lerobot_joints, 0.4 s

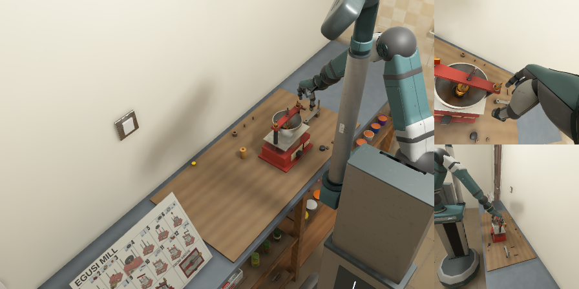R joints -66 24 117 2 0, 262 499 257, 0 0 -100, 40 91 0, 41, tips 15 8 124, 15 85 125, 6 43 74. Torso joints 739. Base. Camera -890 -193 1378, 48 52 -71, 67 -74 -8
{"j1.pos": -66.3, "j2.pos": 24.0, "j3.pos": 117.0, "j4.pos": 2.1, "j5.pos": 0.3, "grip.pos": 42, "thumb_x.pos": 14.7, "thumb_y.pos": 8.5, "thumb_z.pos": 124.2, "index_x.pos": 15.4, "index_y.pos": 84.8, "index_z.pos": 125.4, "middle_x.pos": 6.4, "middle_y.pos": 43.3, "middle_z.pos": 74.0, "t1.pos": 738.7, "forward.pos": 0.0, "left.pos": 0.0, "turn_left.pos": 0.0}

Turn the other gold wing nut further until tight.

{"j1.pos": -68.7, "j2.pos": 25.5, "j3.pos": 115.4, "j4.pos": 2.2, "j5.pos": 0.0, "grip.pos": 42, "thumb_x.pos": 14.7, "thumb_y.pos": 8.3, "thumb_z.pos": 124.2, "index_x.pos": 15.3, "index_y.pos": 85.0, "index_z.pos": 125.4, "middle_x.pos": 6.4, "middle_y.pos": 43.3, "middle_z.pos": 74.2, "t1.pos": 738.7, "forward.pos": 0.0, "left.pos": 0.0, "turn_left.pos": 0.0}
